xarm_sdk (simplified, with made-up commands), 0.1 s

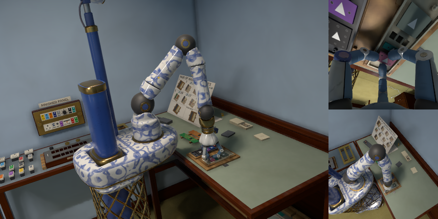R 291 -183 23, 0 0 -100, -12 -99 0, 22, tips 0 -18 132, 18 9 133, -17 9 132. Base. Camera -506 -1144 760, 48 81 -34, 83 -55 -13
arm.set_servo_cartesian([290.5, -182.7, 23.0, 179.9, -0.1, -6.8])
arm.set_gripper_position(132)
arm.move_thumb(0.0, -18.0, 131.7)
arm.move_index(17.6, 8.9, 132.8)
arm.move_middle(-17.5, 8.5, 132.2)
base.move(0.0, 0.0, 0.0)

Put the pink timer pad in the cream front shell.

arm.set_servo_cartesian([290.6, -182.8, 22.7, 179.9, -0.2, -6.8])
arm.set_gripper_position(144)
arm.move_thumb(0.0, -19.4, 131.8)
arm.move_index(18.6, 9.4, 132.8)
arm.move_middle(-18.5, 9.7, 132.4)
base.move(0.2, -0.1, 0.0)
